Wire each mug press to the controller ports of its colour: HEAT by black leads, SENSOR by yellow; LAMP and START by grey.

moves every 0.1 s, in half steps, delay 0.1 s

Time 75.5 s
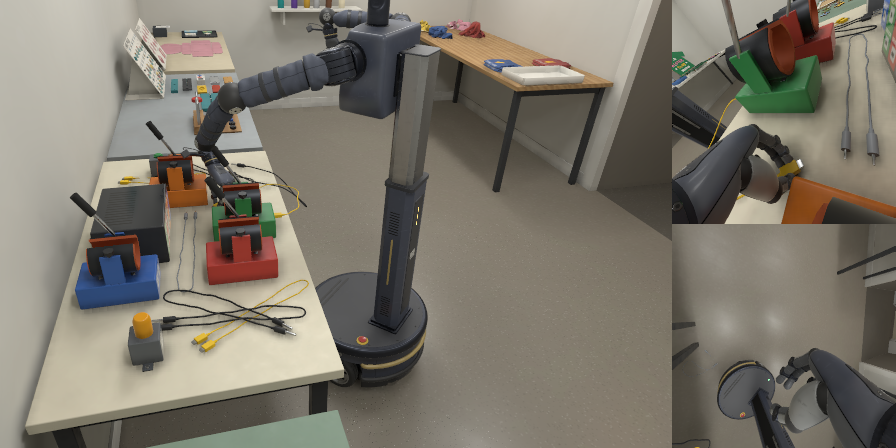C532 R499645812488574434551562560028t515525624i524568625m506568626r490540566l479539560e571595816 L403724651488598485420500561012t515466624i524439625m506439624r490460561l479460555e426623635

L517446488502512499500t502480492i498510497m500510496l500500498
L526440475502524499500r500499497l500499498
L513440460501530497500t502478491m500511495l500499498e499452433
L489442444501534497500t503475490i499512496m499512495l500499498e507462430
L462442432501536497500t503472488i498514495m499514494r500499499e511460430
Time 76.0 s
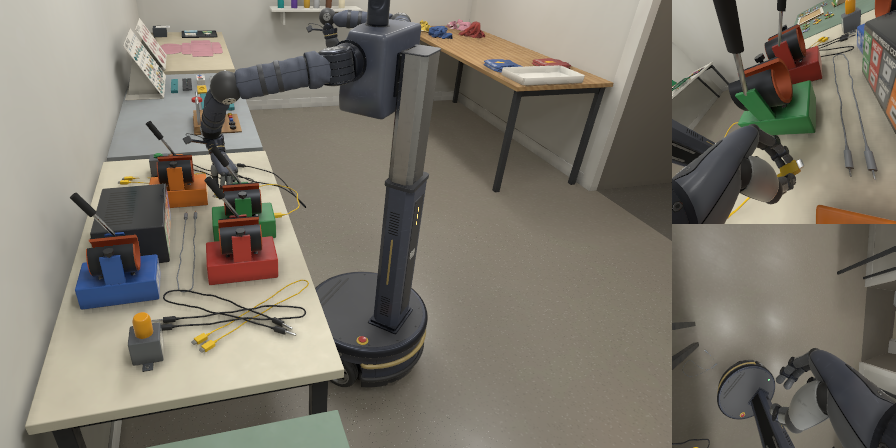C532 R499645812488574434551562560028t515525624i524568625m506568626r490540566l479539560e571595816 L406709644487598488433500574013t515466624i523438625m507439625r490459557l478459552e424611622

L447444423501536497500t503474489i498513495m499513494l500499499e515464430
L442448416501536497500t502480493i499510497m499510496r499499499e521474428
L442450412501536497500r499499499
L450456404499536498500t502477491i499511496m499512495
L461462399499536498500t503474489i498513495m499513494r500499499
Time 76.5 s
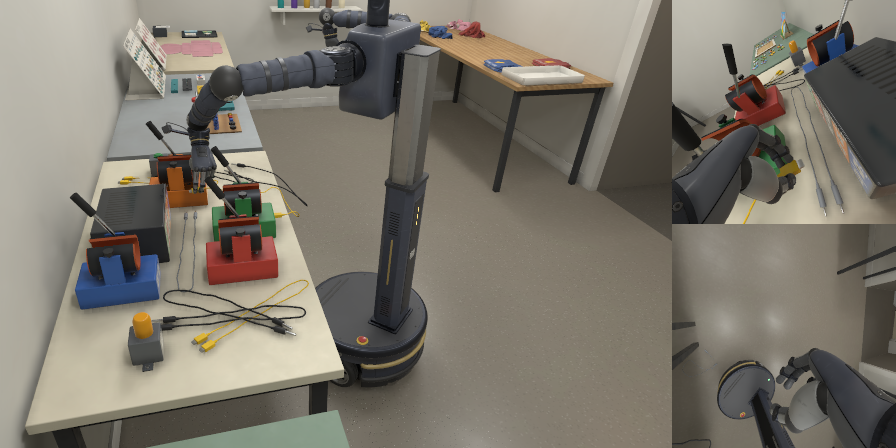C532 R499645812488574434551562560028t515525624i524568625m506568626r490540566l479539560e571595816 L391695623486599495462499592013t515466624i524439625m506439625r490458556l478458551e429602603

L477472392499536498500t503476491i498511496m499512495e554490413
L491482388499536498500t502478492i498510496m500511495
L507498386499536498500t503475490i498512496m500512494
L518516390501536497500t502477491i498511496
L527540401499534498500t503475490i498512496
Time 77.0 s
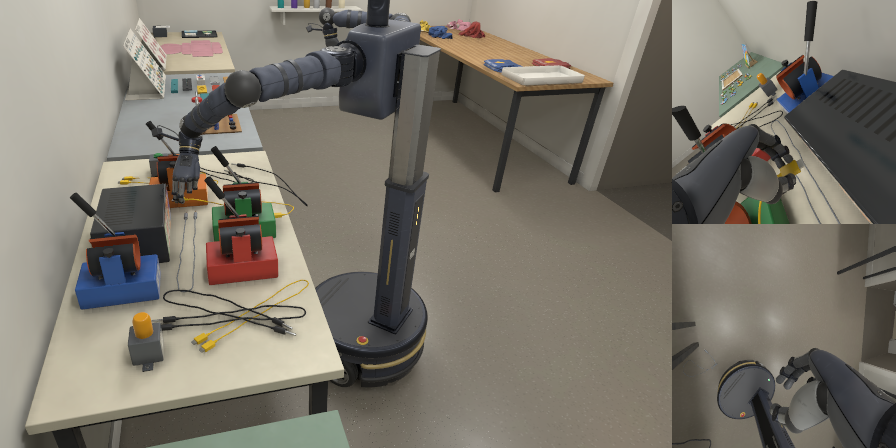C532 R499645812488574434551562560028t515525624i524568625m506568626r490540566l479539560e571595816 L388690593488599499494500600012t515466624i524439625m506439625r490457556l478458551e444599580

L531562415499532498500t502478491i498510496m499511495
L530576439499526498500t503475490i498512496m499512495
L528580459500522500500t503472488i498514495m499513494
L522564480500516500500t503471487m499514493
L515542489500510500500
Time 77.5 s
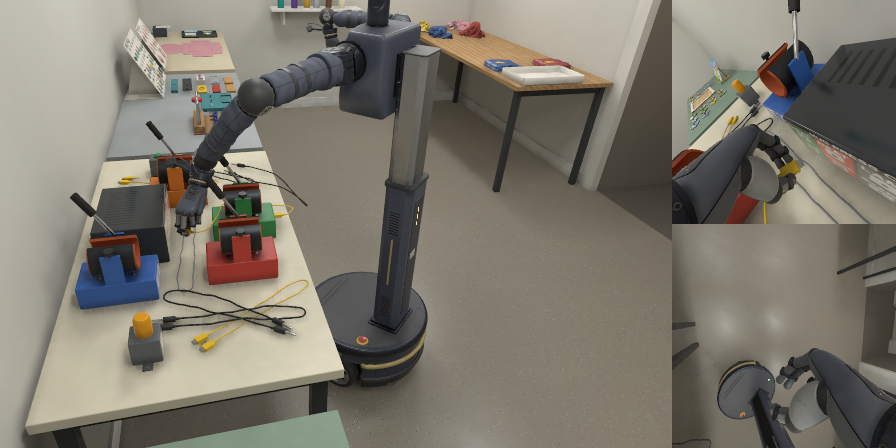C532 R499645812488574434551562560028t515525624i524568625m506568626r490540566l479539560e571595816 L396708575490599502520500598012t515466624i523438625m506439625r490457556l478458551e453601572

L507520497
Lt501479492i499511496m500511495
L500500500t501480493m501510496
hold
hold
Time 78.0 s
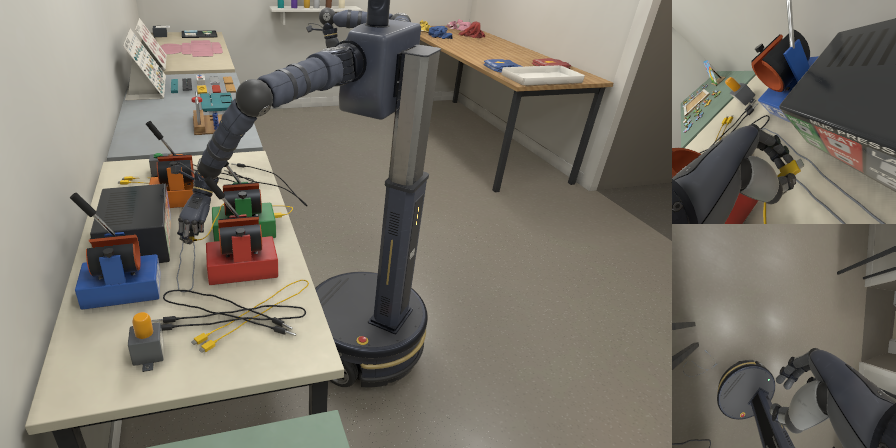C532 R499645812488574434551562560028t515525624i524568625m506568626r490540566l479539560e571595816 L397712574490599503523500597013t515467624i523439625m506439625r490457556l478458551e452602573

hold
hold
L496506500500482504500
L490514498500462509500e479518522
L485520496500450511500e470526531
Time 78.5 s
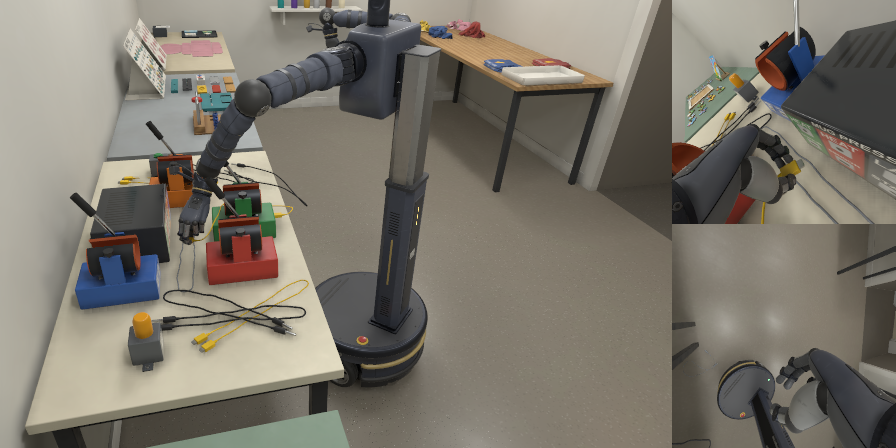C532 R499645812488574434551562560028t515525624i524568625m506568626r490540566l479539560e571595816 L396714574486599501510500600013t515467624i523439625m507439625r490457556l478458551e449604575

L482524495499446513500t501478492m499511495e465526539
L472516495498458512500t502475490i498512496m499512494
L470508491498476505500t501478492i499510497m499511495
L480502494499490503500t501479493i499509497m499510496
hold
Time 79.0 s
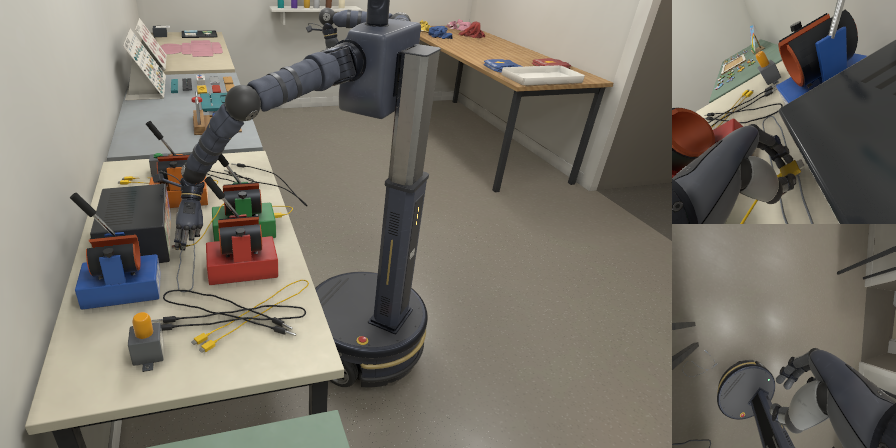C532 R499645812489574434551562560028t515525624i524568625m506568626r490540566l479539560e571595816 L390717572479598495479501598013t515467624i524439625m507440625r490457556l478458551e443609583

hold
Lm499510495
L498500501
L496500500
L495500498
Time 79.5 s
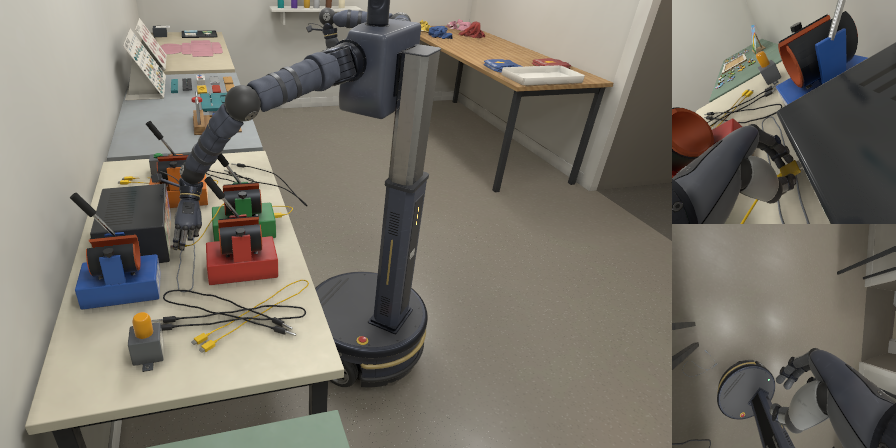C532 R499645812488574434551562560028t515525624i524568625m506568626r490540566l479539560e571595816 L389717572479598495478501598013t515467624i524439625m506439625r490457556l478458551e442610584

L492500497
L490500498
L488500498
L487500499t503478491i498510496m499511495
L485500500t504475490i498511496m499513494
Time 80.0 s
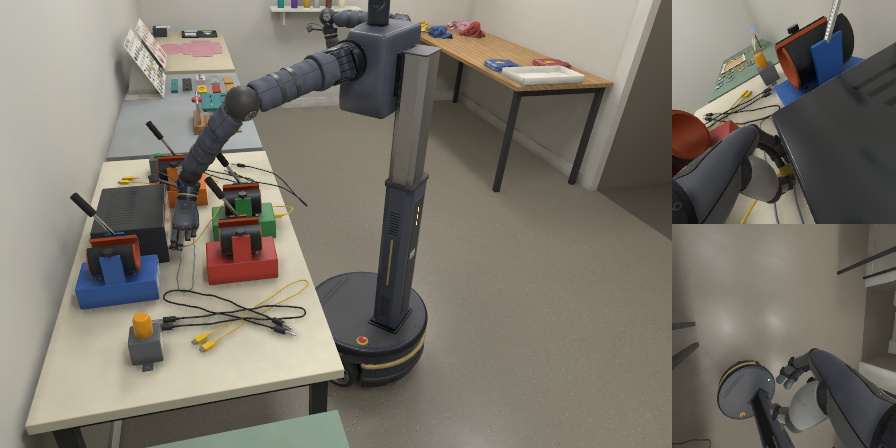C532 R499645812488574434551562560028t515525624i524568625m506568626r490540566l479539560e571595816 L388717572479598495478501598013t514467624i523439625m506439625r490457556l478458551e442610585

L480500500t505472488i498513495m500514493
L480500500t506471487m500515493
L478502501
L475502502
L472502501
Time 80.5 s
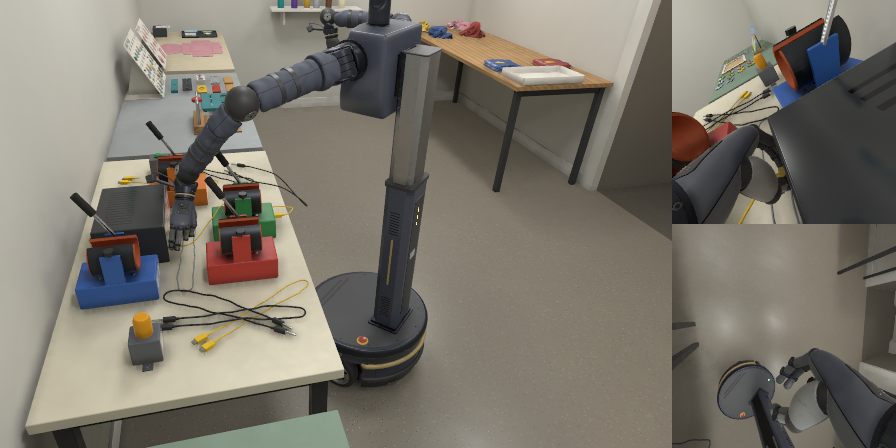C532 R500645812488574434551562560028t515525624i524568625m506568626r490540566l479539560e571595816 L386717571480598494478501597012t513466624i523439625m506439624r490457556l478458551e441611586

L475500502
R496500500 L477500503t507471487m500514494
L486502502
L495502504
L498502505
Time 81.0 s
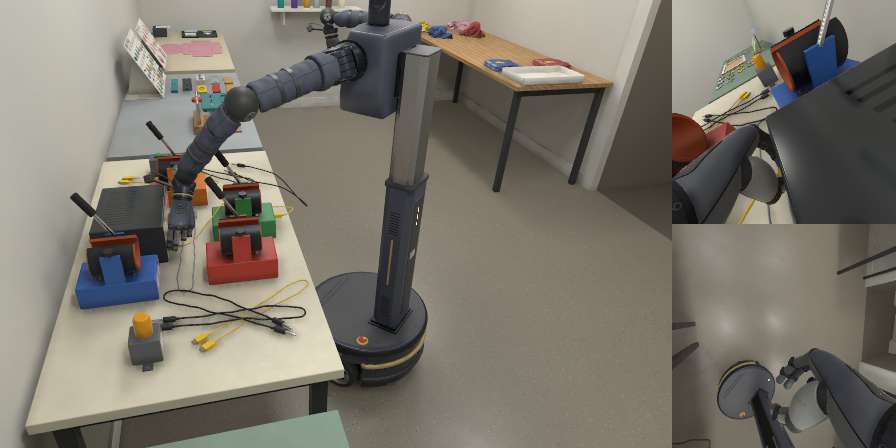C532 R499645812488574434551562560028t515525624i524568625m506568626r490540566l479539560e571595816 L385717571480598494478501597012t513465624i523438625m507439625r490457556l478458551e440611586

L499500503
hold
hold
L498500501t503477491i499512496m498512495
L502500499t501491497i500505498m499505498
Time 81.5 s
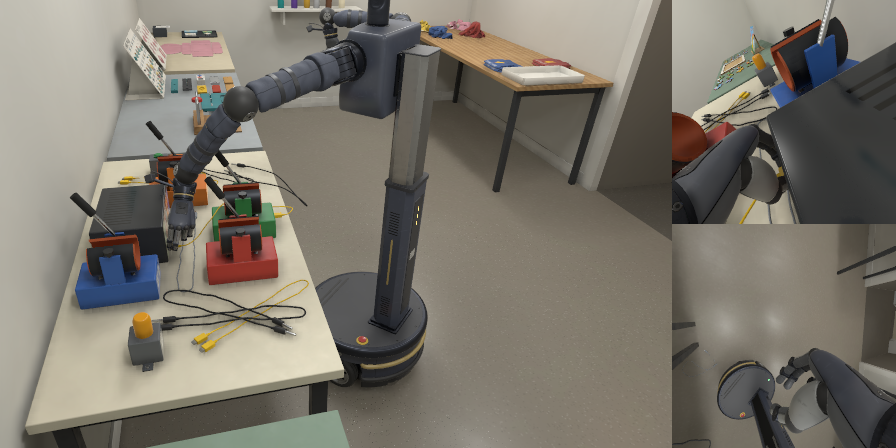C532 R499645812488574434551562560028t515525624i524568625m506568626r490540566l479539560e572595816 L385717571479598494478501598012t514465624i523438625m507439625r490457556l478458551e441611586

Lt500501500i500499500m500499500
L502500499t500502500i499498500m501498500
Lt500503500i499497500m501497500
L502498499t500503500i500496500m501496500
Lt500506500i500495500m500495500r500501502l500500502
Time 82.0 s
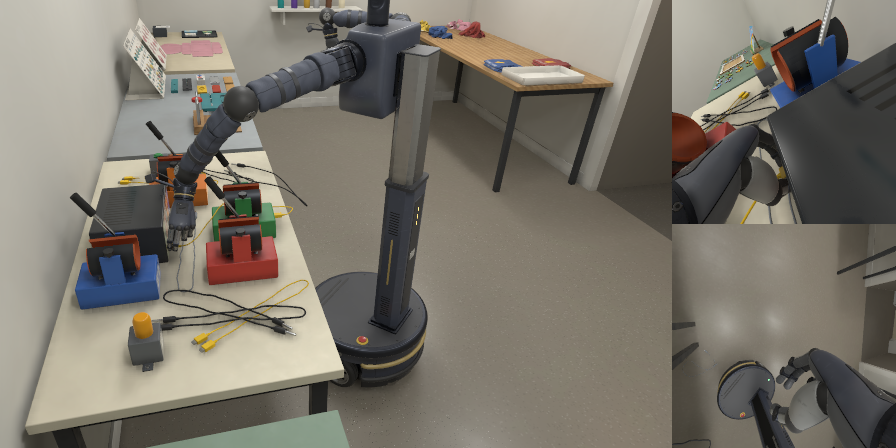C532 R499645812488574434551562560028t515525624i524568625m506568626r490540566l479539560e572595816 L385717571479598495478501598020t514469624i523434625m508435625r490457556l478458551e441611585

Lt501505500i501498500m499497500r500502506l501502505
Lr500501504l501503505
Lr500501507l501502505
R502502499 L503498501l500500503
R511514504506500499500 L505484502r500501505l500500502
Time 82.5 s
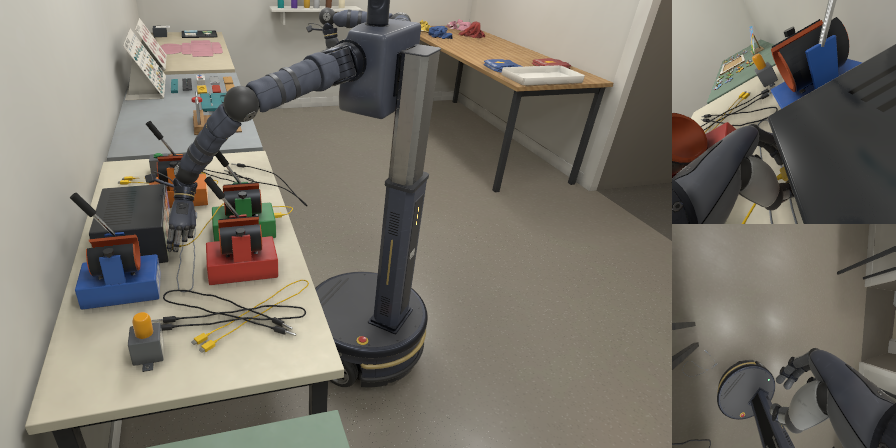C532 R499645812488574434551562560028t515525624i524568625m506568626r490540566l479539560e571595816 L386717571479598495478501598027t515474624i524432625m507432625r490459563l479461557e441611585

R525532507514500498500 L506470504502500499500r500500502l500500502
R542550512523500499500 L508458509504502498500r500500501
R553566516532500497500 L511450521506506498500i500499500
R561576519536502497500 L512444538510512493500
R563580519538502497500 L512440554516516491500
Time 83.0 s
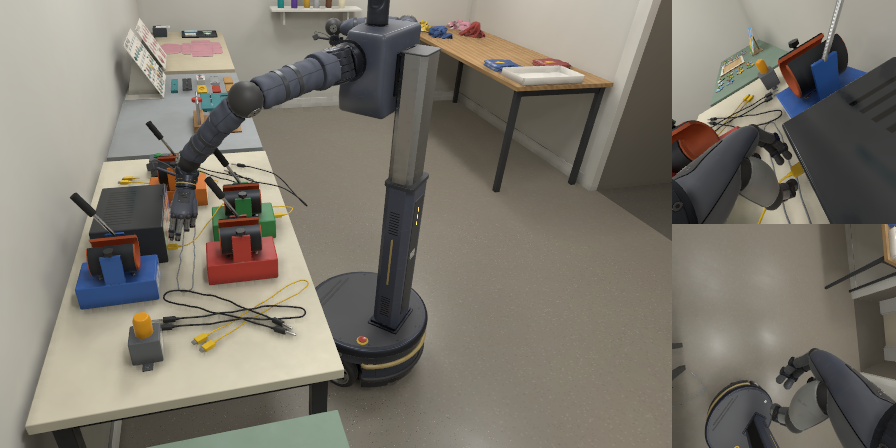C532 R509658816490586450552548571028t515525624i524568625m506568626r490540566l479539560e579597815 L388707575481598498481498598027t515474624i524432625m507432625r490460566l478461559e445606579

R564582518538500497500 L514432568519520488500
R563584519539500499500 L515428579520522487500
R563584520539502499500 L515426585521524484500
R563582519539502499500 L516426587523526483500
R560576518537500499500 L515428589523526482500
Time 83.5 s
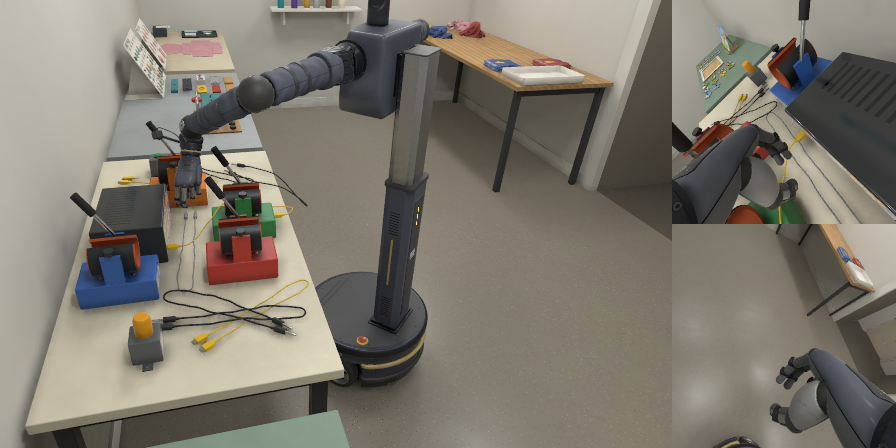C532 R526681823491598483554519582028t515525624i524568625m506568626r490540566l479539560e591600811 L392688596495598519500481598028t515474624i524431625m507432625r490460566l478461559e453599572

R552568514533500501500 L517430589522524480500
R538550512524500500500 L515430589522526480500
R523532508515500500500 L515430589522526480500
R511516506 L517432591519524479500
Re501502502 L517432591519524479500e466484528
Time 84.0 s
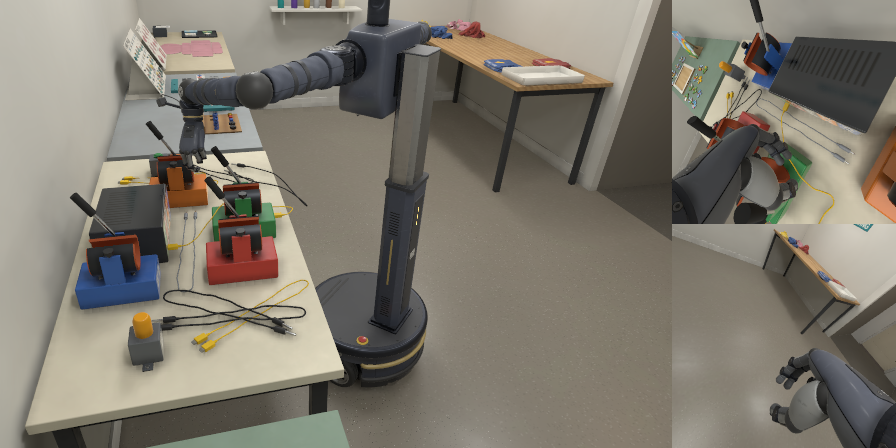C532 R537695826491599505554501584028t515525624i524568625m506568626r490540566l479539560e593602810 L398669621518591537517460590028t515474624i524431625m507432625r490460566l478461559e452597572

L517434591516526478500
L517432591516524478500
L520438587515522478500
L516444578514520481500
L512458558511516484500
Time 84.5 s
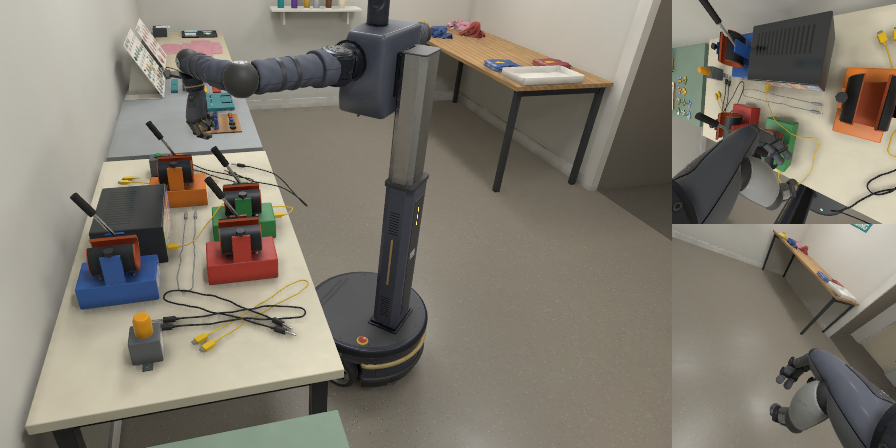C532 R537695827491599505554500584028t515525624i524568625m506568626r490540566l479539560e593602810 L404650645544579542526444578028t515474624i524431625m507432625r490460566l478461559e442593582

L508474538506510489500
L503488518504506494500
L502496504
hold
hold
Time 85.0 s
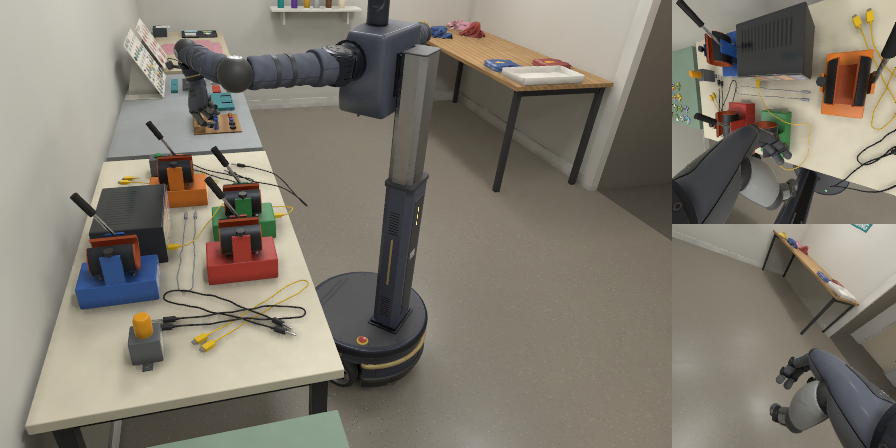C532 R537695827491599505554500584028t515525624i524568625m506568626r490540566l479539560e593602810 L406645652553574542527438574028t515474624i524431625m507432625r490460566l478461559e438592587

hold
B498500504
B494500512
B490500521
B486500530
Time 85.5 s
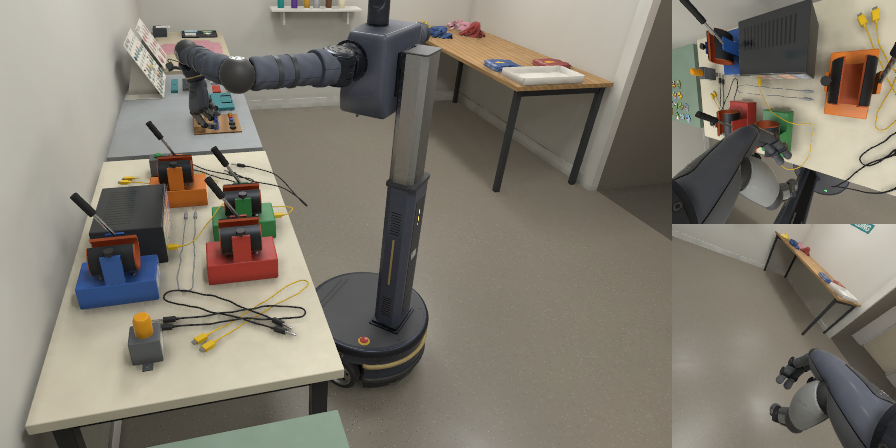C532 R535696826491600505552501585028t515525624i524568625m506568626r490540566l479539560e592602810 L407645649552574543526438574028t515474624i524431625m507432625r490460566l478461559e440592585

R500498496 B482499538
L503500497 B477499545
L503500497 B474499551
B471499557
B468498565
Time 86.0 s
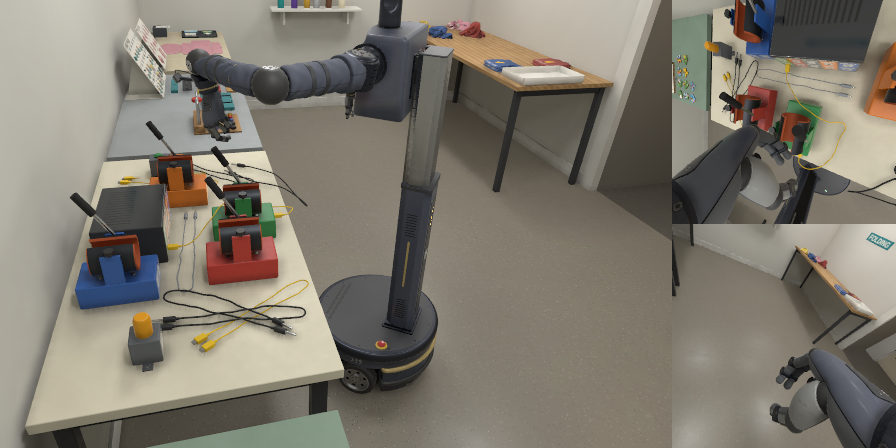C532 R521695817491599503538500592028t515525624i524568625m506568626r490540566l479539560e581603810 L424645621544574551514438577028t515474624i524431625m507432625r490460566l478461559e464592566

B466498570
R499498498 L503498497 B464497574
B462497577
B460497580
B459497581
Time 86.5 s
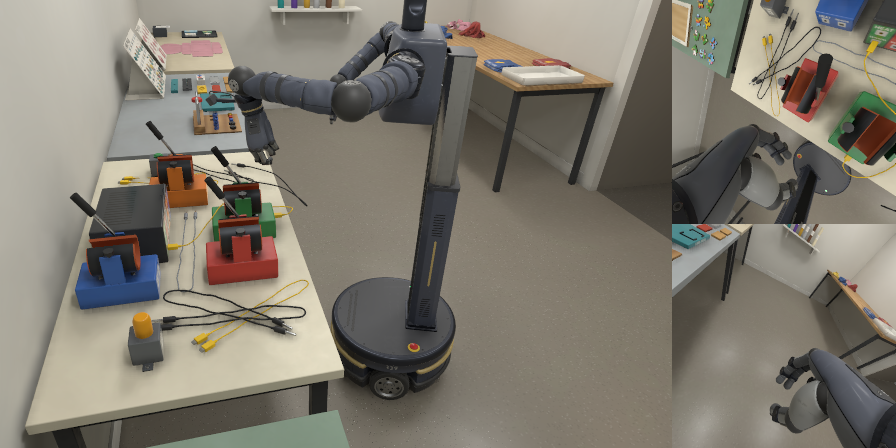C532 R500695794490599501509500600028t515525624i524568625m506568626r490540566l479539560e558603806 L466645578527574562490438578028t515474624i524431625m507432625r490460566l478461559e526592536

B458497583
B458496583
B459496583
B460497580
B461497576
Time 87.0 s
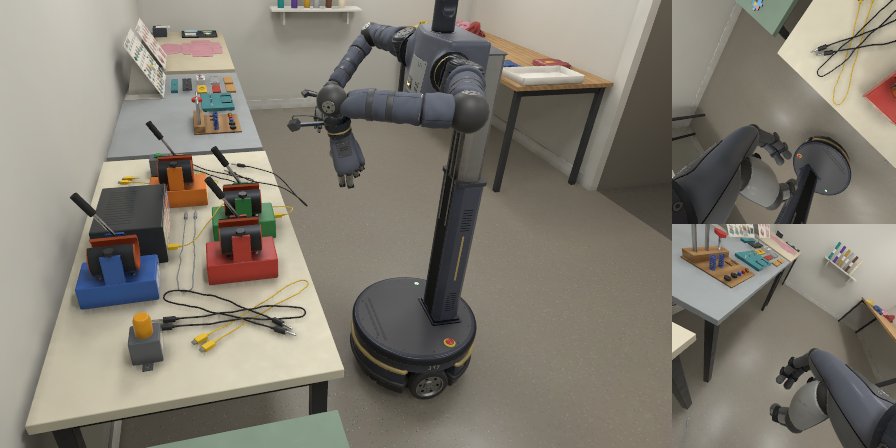C532 R488695768490599498480500598028t515525624i524568625m506568626r490540566l479539560e541603797 L517645551508574567468438572028t515474624i524431625m507432625r490460566l478461559e579592528

B462497574
B464497571
B467497565
L498500501 B469498560
R498502501 B472498553
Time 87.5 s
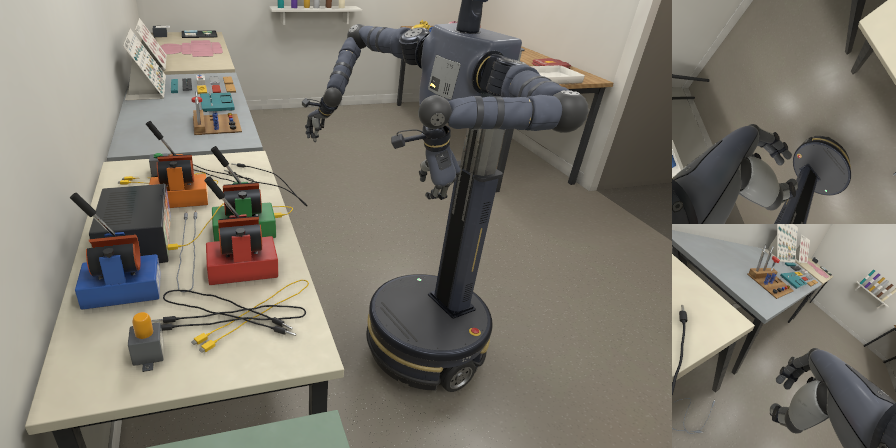C532 R483695741491599495455500589028t515525624i524568625m506568626r490540566l479539560e527603783 L569645540490574567450438561028t515474624i524431625m507432625r490460566l478461559e636592535

R499502503 B476498547
L496500502 B480498541
B484499532
R498500501 B488499524
L496500500 B492499517
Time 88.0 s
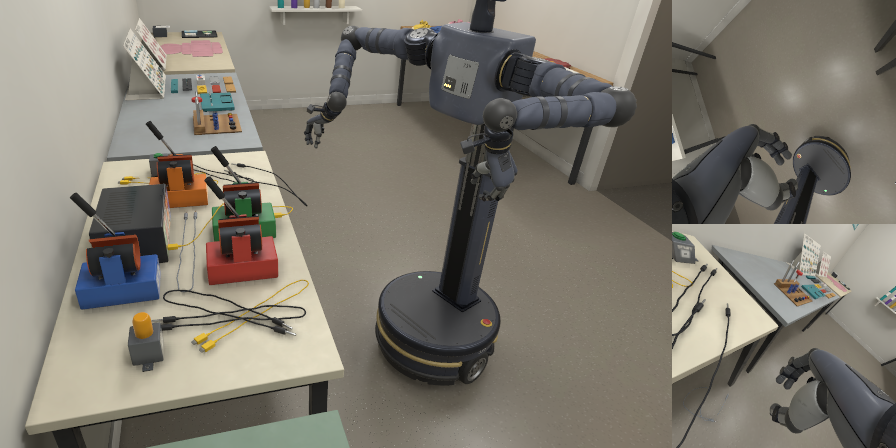C532 R485695726492599494441500581028t515525624i524568625m506568626r490540566l479539560e521603773 L600645541479574564441438552028t515474624i524431625m507432625r490460566l478461559e670592547

R499502503 L494500501 B495499510
hold
hold
L500500500
R499500498
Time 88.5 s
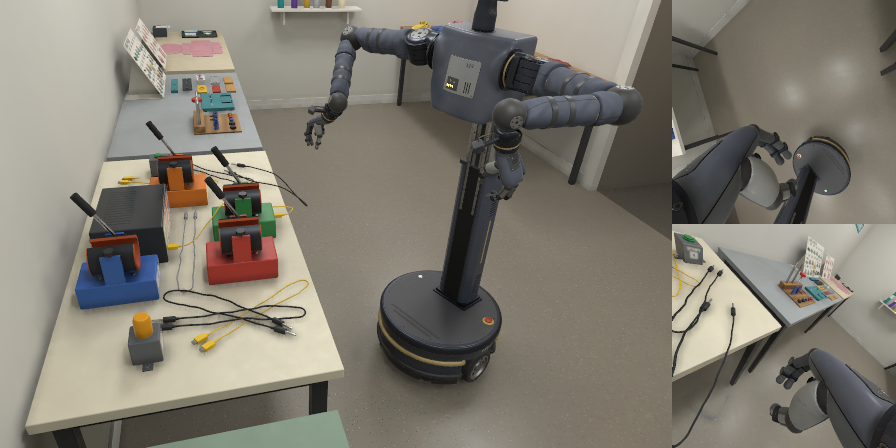C532 R485695725492599494440500580028t515525624i524568625m506568626r490540566l479539560e520602772 L604645542478574564440438551028t515474624i524431625m507432625r490460566l478461559e676592550

hold
hold
hold
hold
R501502502 B500500500
R507512517
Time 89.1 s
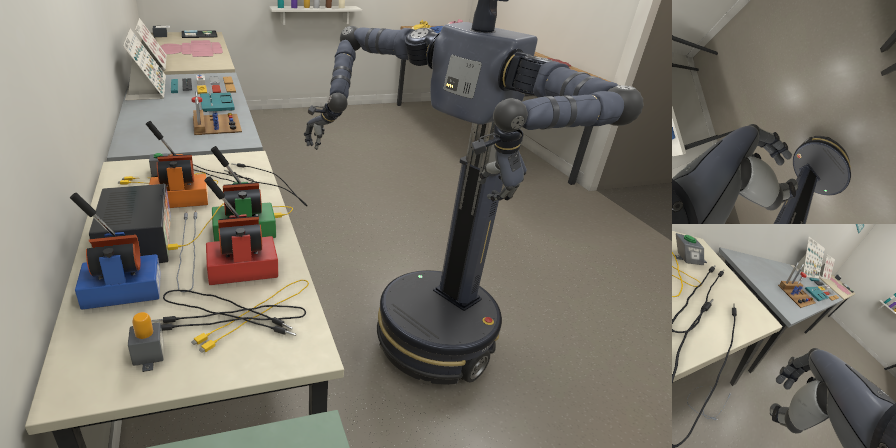C532 R485695724492599494439500580028t515525624i524568625m506568626r490540566l479539560e520603771 L604645541478574564440438551028t515474624i524431625m507432625r490460566l478461559e676592550

R515522535
R523532549
R526538554
R523532547
R517522534
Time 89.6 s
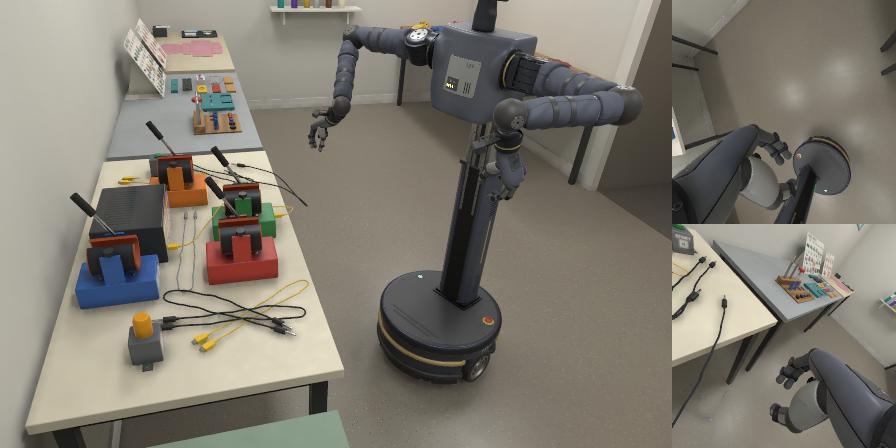C532 R489702733492599493439500580028t515525624i524568625m506568626r490540566l479539560e523602774 L604645541478574564440438551028t515474624i524431625m507432625r490460566l478461559e676592550

R507512517
R502504506
hold
hold
R500500500
R500506500 L500506500
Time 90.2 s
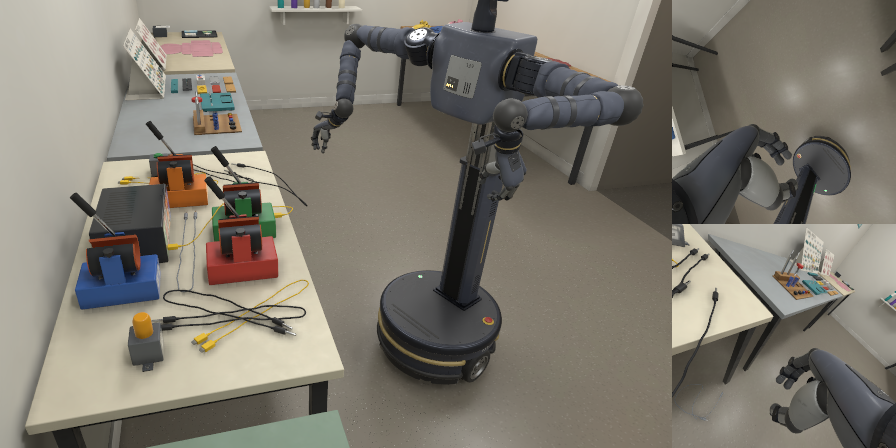C532 R491705738492599494439500580028t515525624i524568625m506568626r490540566l479539560e524601776 L604645541478574564440438551028t515474624i524431625m507432625r490460566l478461559e676592550

R500512500e500514500 L500514500e500514500
R500520500e501522502 L500520500e500522500
R500524500e501528502 L500524500e500528500
R500530500e500532500 L500530500e500532500
R500538500e500538500 L500538500e500538500
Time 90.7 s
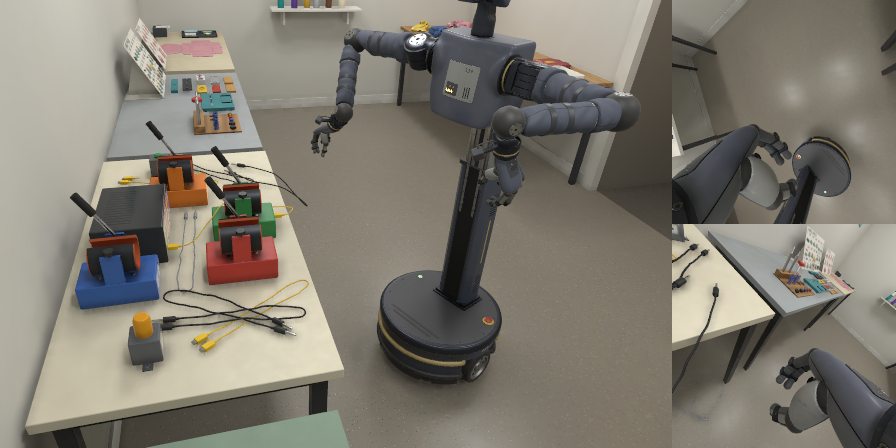C532 R491710738492599494439500580028t515525624i524568625m506568626r490540566l479539560e524605776 L604650541478574564440438551028t515474624i524431625m507432625r490460566l478461559e676596550

R500544500e499542498 L500544500e500542500
R500548500e497544497 L500548500e500544500
R500548500e497544497 L500548500e500542500
R500546500e497544499 L500544500e500542500
R500544500e500544500 L500542500e500544500
